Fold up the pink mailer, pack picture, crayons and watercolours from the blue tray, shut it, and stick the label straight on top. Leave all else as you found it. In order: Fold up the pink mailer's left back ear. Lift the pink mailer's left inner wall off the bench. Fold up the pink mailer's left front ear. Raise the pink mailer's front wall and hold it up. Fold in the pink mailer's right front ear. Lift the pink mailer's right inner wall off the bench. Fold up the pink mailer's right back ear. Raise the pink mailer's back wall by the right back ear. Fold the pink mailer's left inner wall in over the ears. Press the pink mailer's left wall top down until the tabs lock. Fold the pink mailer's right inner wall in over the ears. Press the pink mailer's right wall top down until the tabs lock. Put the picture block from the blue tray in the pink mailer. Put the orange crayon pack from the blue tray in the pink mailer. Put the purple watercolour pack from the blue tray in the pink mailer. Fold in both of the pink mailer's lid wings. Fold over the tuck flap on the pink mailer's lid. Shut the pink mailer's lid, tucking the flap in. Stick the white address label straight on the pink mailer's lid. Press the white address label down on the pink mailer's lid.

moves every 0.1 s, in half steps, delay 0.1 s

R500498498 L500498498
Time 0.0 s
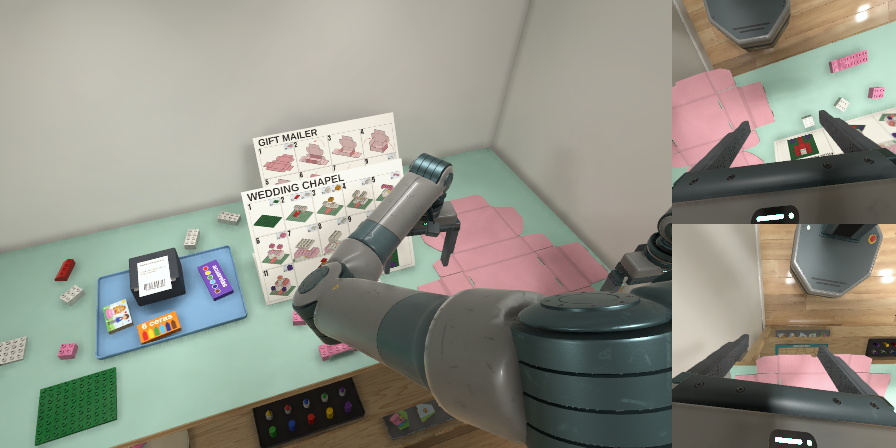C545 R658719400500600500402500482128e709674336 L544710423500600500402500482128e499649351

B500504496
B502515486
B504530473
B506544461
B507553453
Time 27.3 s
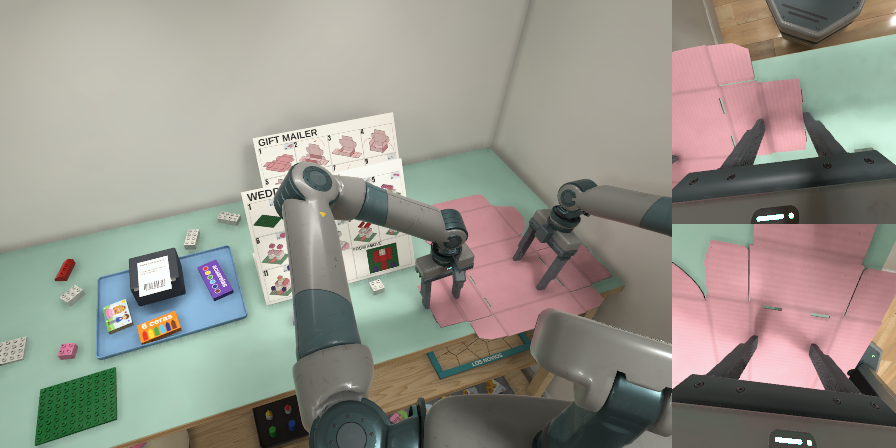C545 R628749451482598494533500406096e677652385 L565749428509600503406509467073e485644409

L517502506
hold
L515498505
L515492505502500495507
L515484505
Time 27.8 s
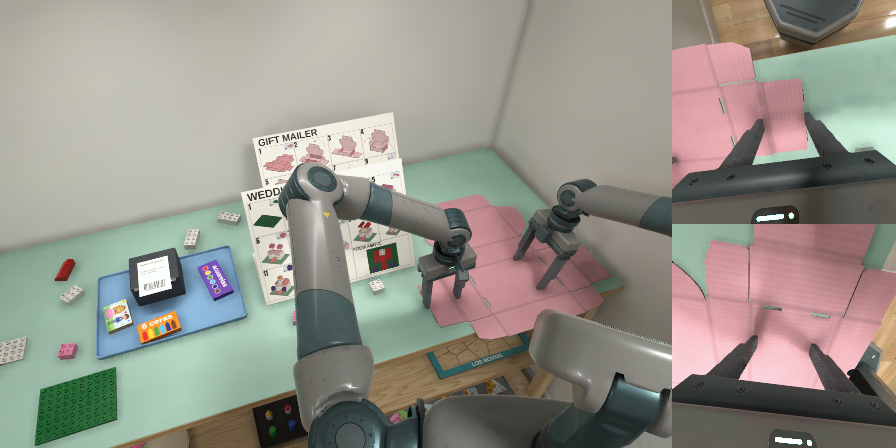C545 R628749451482598494533500406096e677652385 L566749428507600502406507467075e487644409

L516474507501500493500
L517464506503500490500
L522456506506500487500e482480492
L527452509506502483500e479480491
L534452510507502480500
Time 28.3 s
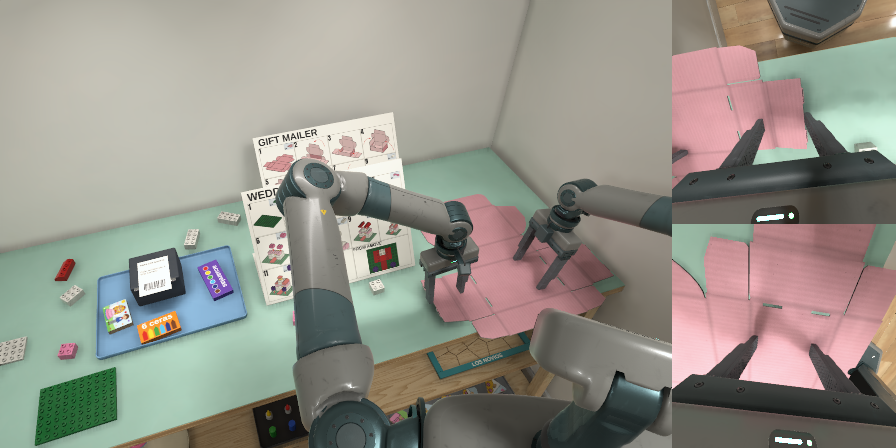C545 R628749451482598494533500406096e677652385 L567743429510599503406511467074e486642408

L542454513507500480500
L547462516507500480500
L545474514506500483500
L530486510
L500490500502500495500
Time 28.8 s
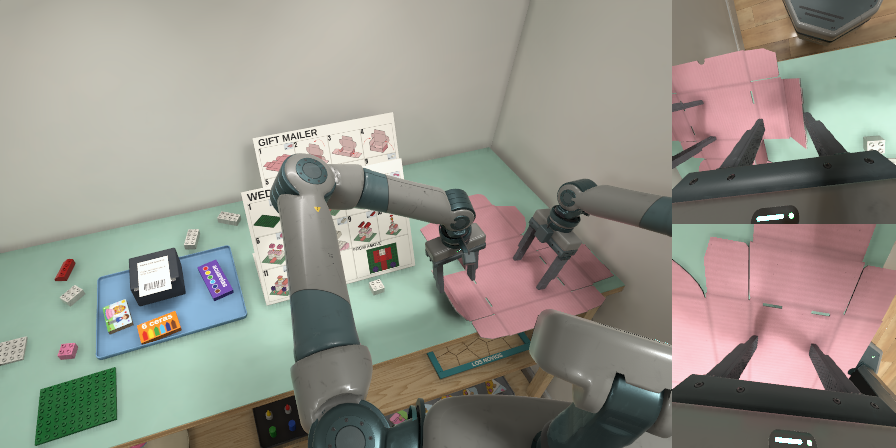C545 R628749451482598494533500406096e677652385 L573734431519598506408520468074e484638407

L470492489499500503500
R495520493499500503500 L447512480496500510500
L439538477493500516500e487506499
L455568484493500516500e510524509
L477580492495500515500
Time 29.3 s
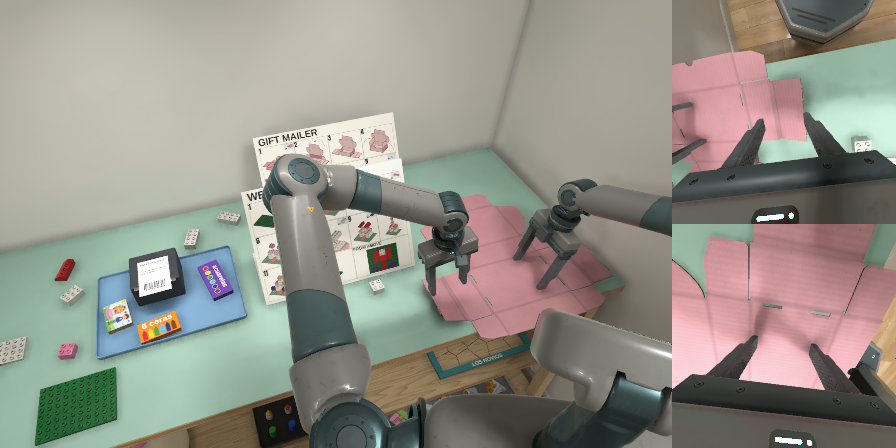C545 R628749451482598494533500406096e677652385 L566737428515599505407515468072e480637406

L504564500496500512500
L525538507496500512500
L543506515495500515500
L552484518496500517500
L545480514496500512500
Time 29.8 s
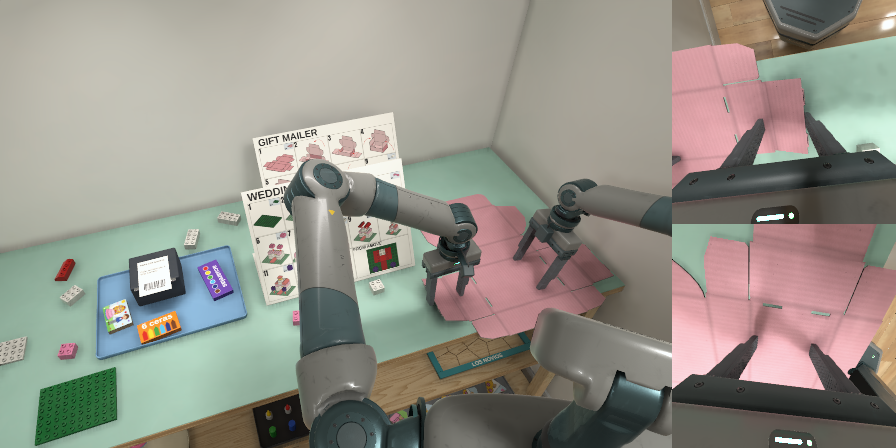C545 R628749451482598494533500406096e677652385 L568746429503600500406503467075e490643409

hold
hold
hold
hold
hold
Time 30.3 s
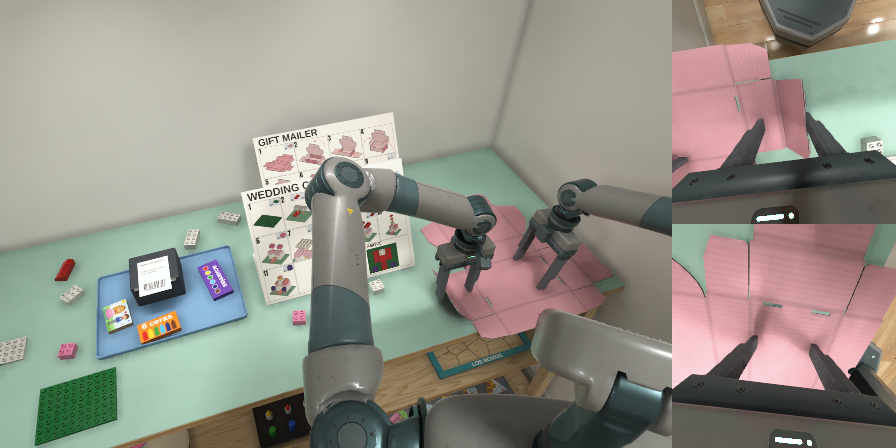C545 R628749451482598494533500406096e677652385 L573744431499600499406499467072e499642410

hold
L502500499501500497460
L502500499503502497460
L502500499503502497460
L502506499501500497468
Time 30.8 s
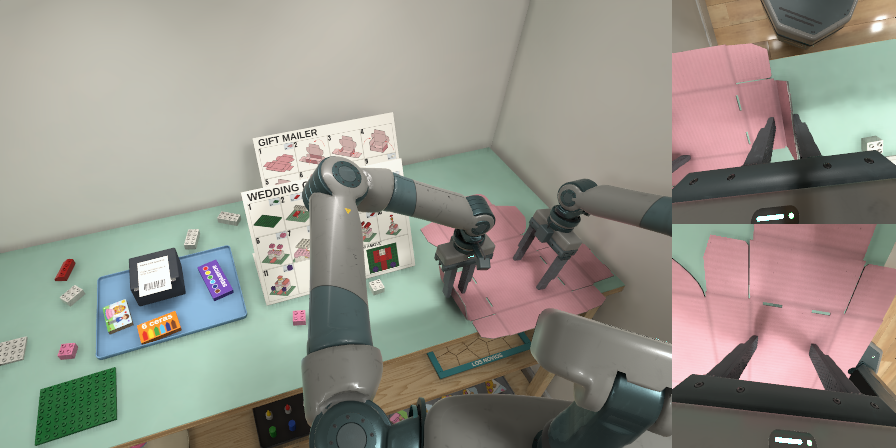C545 R628749451482598494533500406096e677652385 L573744431500600500405500468033e498642410

L502494499503500492500
L500478500506500487500
L503458501506500478500e446480489
L507448501509500473500
L515442505510500470500
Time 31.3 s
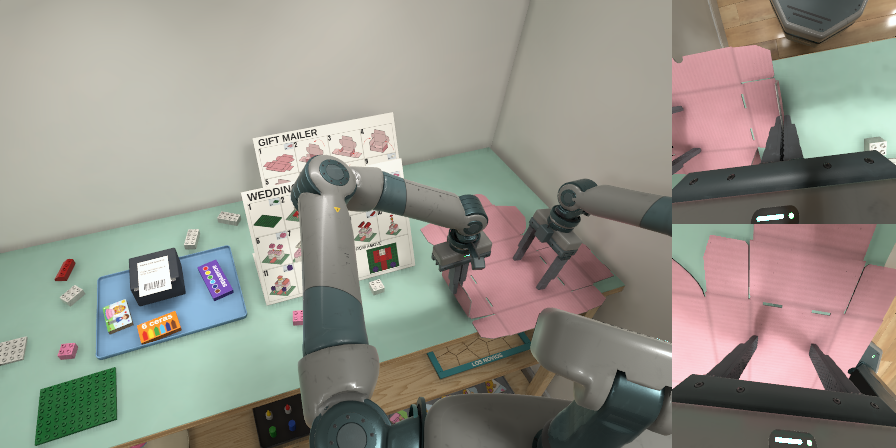C545 R628749451482598494533500406096e677652385 L574740431509599504406510468002e493640409

L523444508511500468500
L530450510510500470500
L532458511509502473500
L525472507505500481500
hold
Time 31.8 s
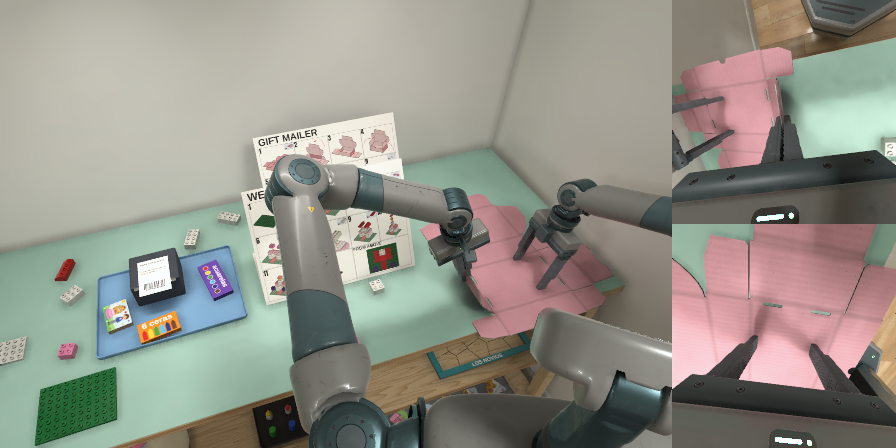C545 R628749451482598494533500406096e677652385 L579730432530595511411532469002e481638406

hold
hold
hold
L499500498500500500500
hold
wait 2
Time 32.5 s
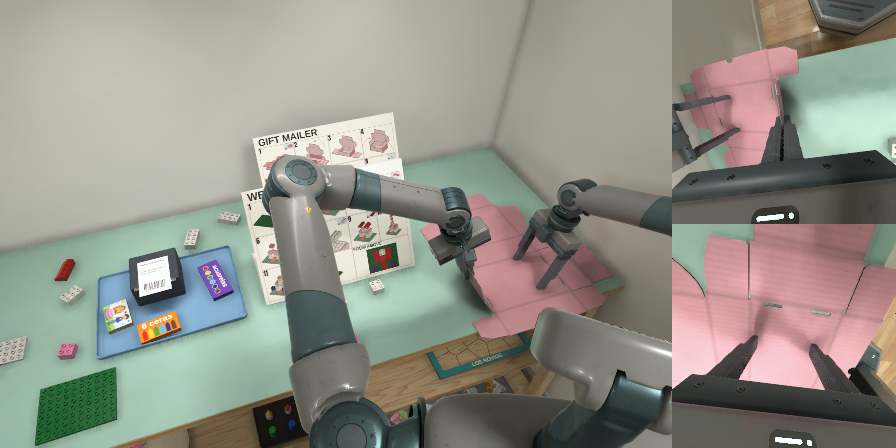C545 R628749451482598494533500406096e677652385 L580729433533594512411535469002e480638406

hold
hold
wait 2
L500498500500500500540
L500498500500500500540
L500498500500500500540
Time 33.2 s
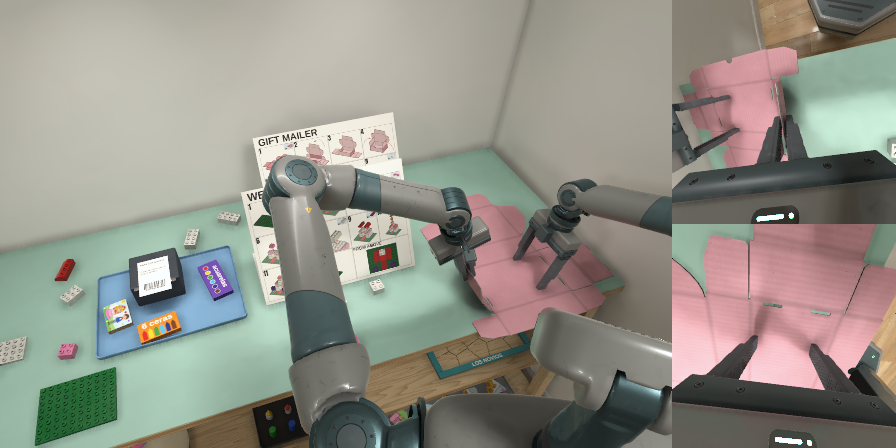C545 R628749451482598494533500406096e677652385 L580729433533594512411535469025e480638406

L500500500500500500531
hold
hold
L499490496
L493452481499500503500
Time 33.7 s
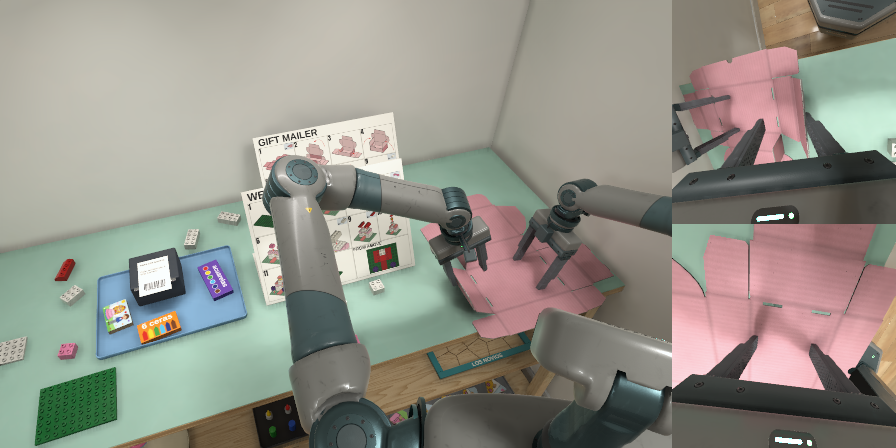C545 R628749451482598494533500406096e677652385 L580729433533594512411535469072e480638406

L493418462497500508500
L510420429494502513500e531432485
L537452403493502516500
L556492387494500517500
L560524392494500517500
